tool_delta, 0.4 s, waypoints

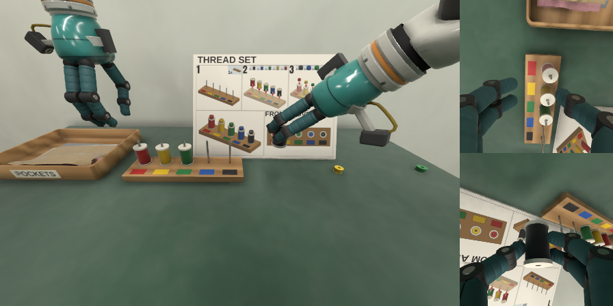R 108 123 281, -41 73 54, -80 -1 -59, 25, tips 0 -21 145, 12 20 146, -12 21 146. L -231 96 304, 1 100 0, 1 -1 100, 44, tips 0 31 146, 12 -30 146, -12 -30 147. Base. Head 3 32. Camera 258, 0 53 85, 100 0 0

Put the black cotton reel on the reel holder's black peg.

R459557540499500499485t500508497i500494498m500493498 L500500500t500500500i500499500m500499500 B500500500
